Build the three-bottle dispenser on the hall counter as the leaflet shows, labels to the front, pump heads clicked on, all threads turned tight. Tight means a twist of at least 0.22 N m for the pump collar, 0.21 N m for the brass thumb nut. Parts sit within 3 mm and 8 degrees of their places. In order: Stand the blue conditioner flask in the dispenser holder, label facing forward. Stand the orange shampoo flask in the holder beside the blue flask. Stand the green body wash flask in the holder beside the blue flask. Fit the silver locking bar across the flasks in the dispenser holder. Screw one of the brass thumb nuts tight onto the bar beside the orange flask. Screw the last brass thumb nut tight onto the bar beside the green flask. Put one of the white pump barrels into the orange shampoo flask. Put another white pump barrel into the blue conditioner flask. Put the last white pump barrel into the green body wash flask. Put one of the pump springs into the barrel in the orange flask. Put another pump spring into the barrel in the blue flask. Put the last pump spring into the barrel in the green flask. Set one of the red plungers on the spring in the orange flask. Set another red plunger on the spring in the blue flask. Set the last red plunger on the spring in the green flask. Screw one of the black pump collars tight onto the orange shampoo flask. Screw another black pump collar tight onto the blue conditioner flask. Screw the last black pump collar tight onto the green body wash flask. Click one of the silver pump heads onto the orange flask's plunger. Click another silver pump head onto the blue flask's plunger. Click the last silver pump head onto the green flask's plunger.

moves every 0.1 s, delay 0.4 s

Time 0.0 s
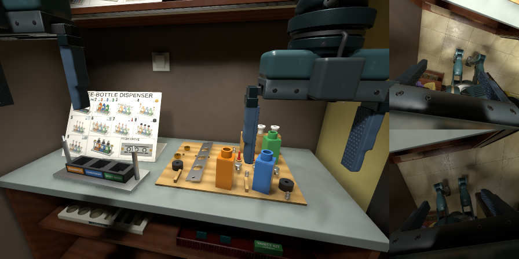C520 R531529300500600500599500485110e592488257 L448513310499600500599501485110e399488261 E508519

hold
R500499500 L500498500
R500495500e500495500 L500495500e500495500
R500489500e500488500 L500489500e500488500
R500483500e500482500 L500483500e499482500
R500479500e500479500 L500479500e500479500
R500474500e499478500 L500475500e501477500
R500473500e499477500 L500473500e502476500
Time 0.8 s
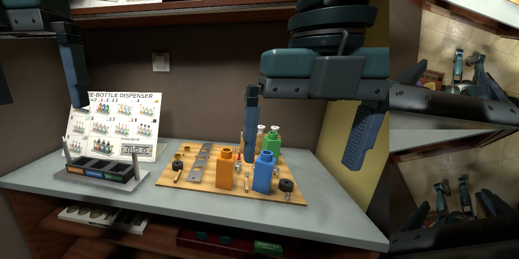C520 R531528300500600500599500485110e592488257 L448513310499600500599501485110e400488261 E508520

R500474500e499477500 L500474500e502476500
R500477500e500478500 L500477500e501478500
R500479500e500479500 L500480500e500479500
R500480500e500479500 L500480500e500479500
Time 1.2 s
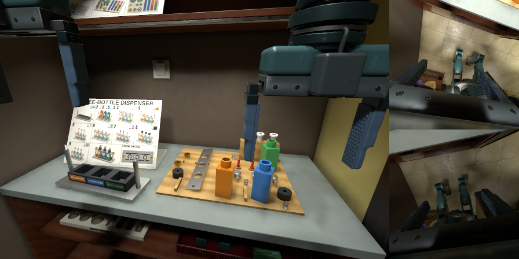C520 R531527300500600500599500485110e592488257 L448511310499600500599501485110e400487261 E508519

R500480500e500479500 L500480500e499479500
R500479500e500478500 L500478500e500479500
R500480500e500479500 L500480500e499480500
R500478500e500478500 L500478500e500478500
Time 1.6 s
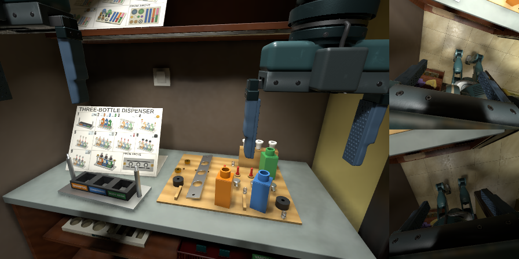C520 R531527300500600500599500485110e592488257 L448511310499600500599501485110e400487261 E508519

R500479500e500479500 L500479500e500478500
R500478500e500479500 L500478500e500478500
R500479500e500479500 L500479500e500479500
R500480500e500479500 L500480500e499480500
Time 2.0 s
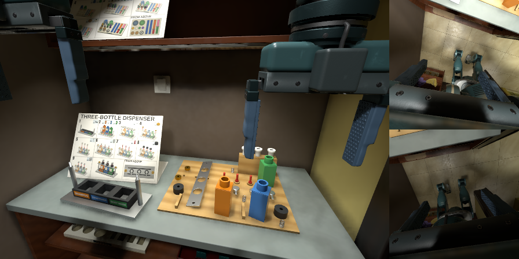C520 R531527300500600500599500485110e592488257 L448511310499600500599501485110e400487261 E508519

R500480500e500479500 L500480500e499479500
R500479500e500479500 L500479500e500479500
R500479500e500479500 L500479500e500479500
R500480500e501479500 L500480500e499479500
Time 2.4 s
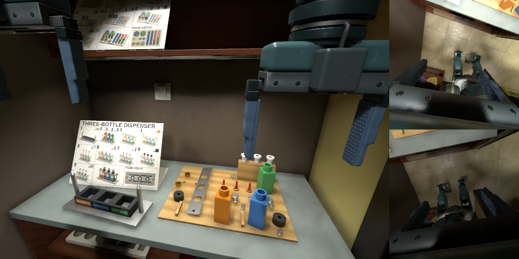C520 R531527300500600500599500485110e592488257 L448511310499600500599501485110e400487261 E508519

R500484500e501480500 L500484500e498480500
R500488500e502483500 L500488500e497484500
R500493500 L500493500e498491500
hold
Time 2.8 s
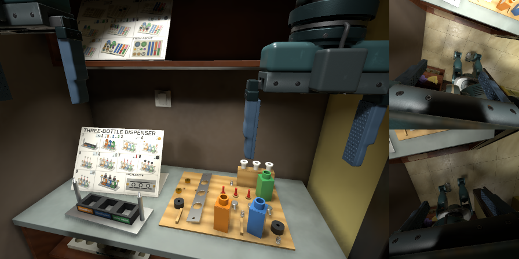C520 R531527300500600500599500485110e592489257 L448511310499600500599501485110e400488261 E508519

hold
hold
hold
R500500500
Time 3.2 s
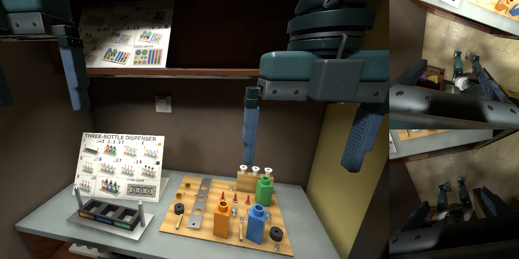C520 R531529300500600500599500485110e592488257 L448513310499600500599501485110e399488261 E508519

R499502500500501499500
R498508501499502498500e499504507
R496516501498503496500e498508515
R494524501498505495500e497513522
R492531500498507494500e495516526
R490536499498508493500e494521531
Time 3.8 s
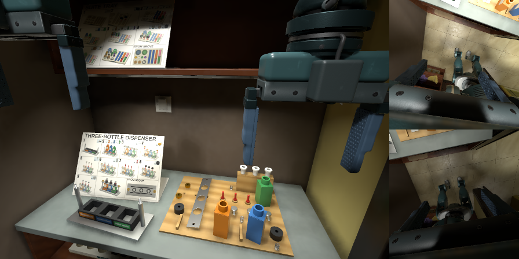C519 R531530300501600500599499484110e592489258 L448513310499600500599501485110e399488262 E508519

R487539497499508493500e493526534
R485541495500509494500e492532536
R483541493502509496500e492537535
R481540491503510498500e491540534
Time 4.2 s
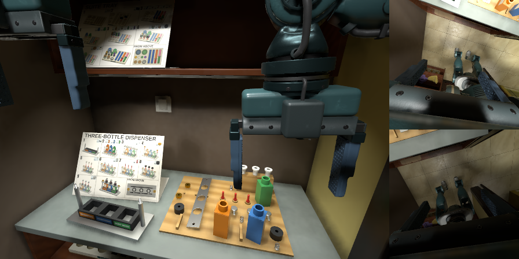C520 R528540300508600496597491476110e591493266 L448513310499600500599501485110e399488261 E508519

R479537489503510501500e491543531
R479532488503510503500e491544527
R479528487504510505500e491545523
R480522488503511506500e491541518
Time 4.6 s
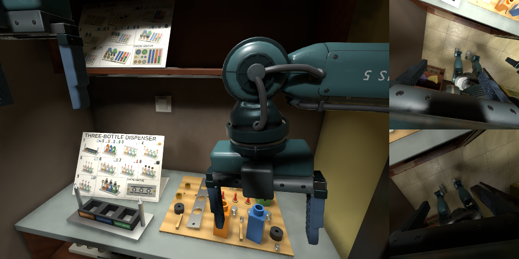C520 R521559297515599496591484462110e586510284 L448513310499600500599501485110e400488261 E508519

R482518488502510507500e492536513
R485513490502509507500e494530509
R488509492501507506500e495524506
R492505495500505504500e496517504
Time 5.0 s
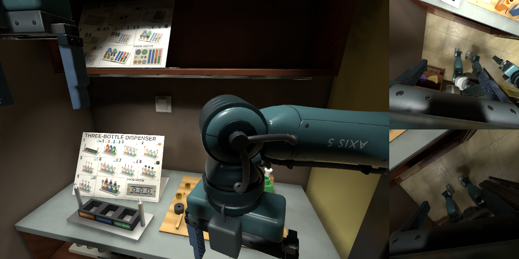C520 R512571292509600499585492449110e582528293 L448513310499600500599501485110e399488261 E508519

R496503497
hold
hold
hold
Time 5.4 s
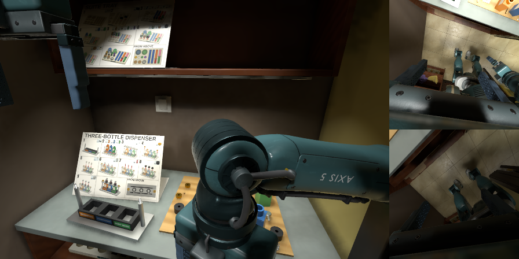C520 R507575289501600500580499440110e580536296 L448513310499600500599501485110e399488261 E508519

B502501502
B508505509
B517511520
R499500502500500500500 B527518532
B536524543
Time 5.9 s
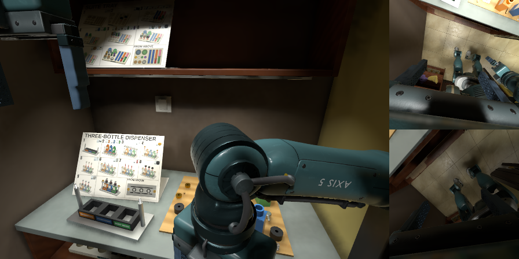C519 R507576288500600500580500439110e580539297 L448513310499600500599501485110e399488262 E508519

B543529551
B549533558
R499500500 B553537564
B555539567
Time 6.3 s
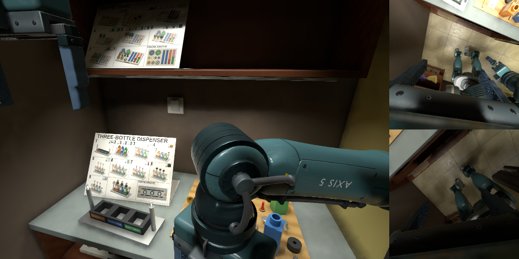C519 R507576289500600500580500439110e582539293 L448513310499600500599501485110e401488261 E508519

B557541569
B555539567
B553537564
B549535560
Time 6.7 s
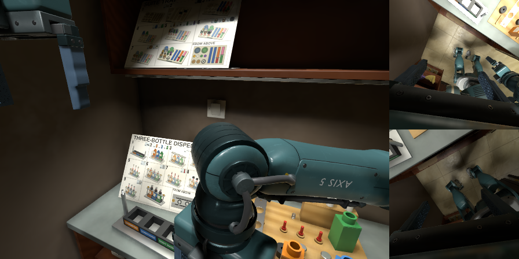C519 R507576289500600500580500439110e579539297 L448513310499600500599501485110e399488262 E508519

B544531552
B537525544
B529519534
B519512523
